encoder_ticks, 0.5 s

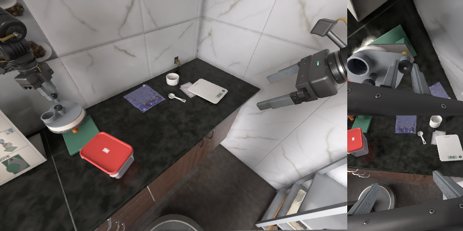R joints 111 67 -67 138 -74 19 -64, 427 -261 369, 41 49 -77, 83 -55 9, 110. L joints 118 38 -140 62 -71 35 16, 601 505 216, 1 -2 -100, 100 -6 1, 26. Torso joints 768. Base. Camera 128 -1 612, 66 -1 -75, -1 -100 0
3311,2811,1286,3617,1204,2266,1316,110,3395,2484,455,2753,1239,2441,2232,26,768,0,0,2048

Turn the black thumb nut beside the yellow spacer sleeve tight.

3311,2810,1285,3615,1204,2265,1315,110,3398,2478,438,2752,1251,2454,2155,36,768,0,0,2048
